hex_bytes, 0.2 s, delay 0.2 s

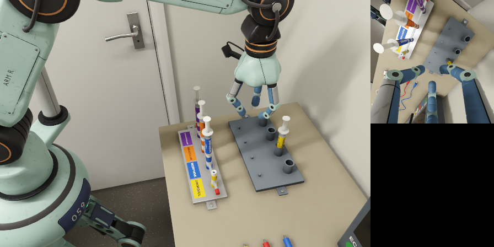R 120 447 489, -1 100 -2, 99 1 16, 35, tips 0 -26 147, 23 13 147, -22 13 147. Base. Camera 650, -6 70 71, 100 9 0

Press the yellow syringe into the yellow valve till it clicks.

80397D86C7E47FC801BF3800800800800800800800800800800800800
